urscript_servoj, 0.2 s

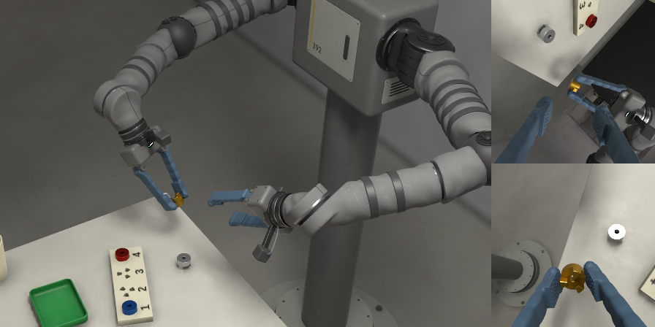R joints 78 3 -73 50 -113 106 -104, 587 92 949, -29 45 -85, 90 44 -7, 28. L joints 96 69 -107 94 -45 60 -160, 558 257 1027, 20 -84 -51, 54 -34 77, 52. Camera 1246 1296 2084, -46 -65 -60, -83 55 4
servoj([1.3533, 0.0518, -1.2683, 0.8708, -1.9636, 1.8540, -1.8093]) # right
rq_move(197) # right
servoj([1.6672, 1.2029, -1.8683, 1.6392, -0.7802, 1.0508, -2.7960]) # left
rq_move(148) # left

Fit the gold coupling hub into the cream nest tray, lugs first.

servoj([1.2998, 0.0982, -1.1598, 0.8787, -1.8779, 1.8425, -1.7381]) # right
rq_move(255) # right
servoj([1.6117, 1.1901, -1.8385, 1.6406, -0.6985, 0.9894, -2.8110]) # left
